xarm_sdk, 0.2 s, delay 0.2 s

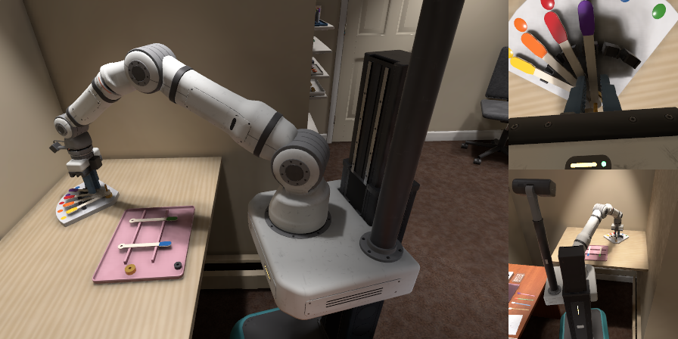R 622 -390 51, -1 0 -100, -32 -95 0, 19. Base. Camera 302 566 615, -20 -84 -51, -97 24 -2
arm.set_servo_cartesian([622.2, -389.9, 50.5, -179.9, 0.4, -18.7])
arm.set_gripper_position(147)
base.move(0.0, 0.0, 0.0)

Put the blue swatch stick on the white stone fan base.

arm.set_servo_cartesian([614.2, -373.5, 86.1, -179.9, 0.4, -28.1])
arm.set_gripper_position(167)
